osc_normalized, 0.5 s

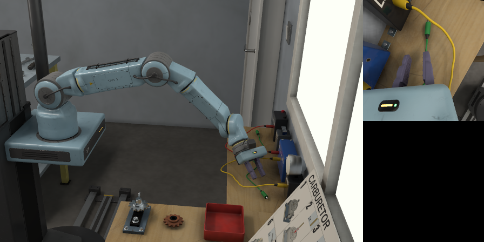R 799 -155 38, 46 -61 -64, -81 -59 -2, 26. Base. Camera 663 -1410 799, -8 91 -42, 99 10 2

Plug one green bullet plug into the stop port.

[0.063, -0.286, -0.092, 0.000, 0.000, 0.000, 0.36, 0.000, 0.000, 0.000]
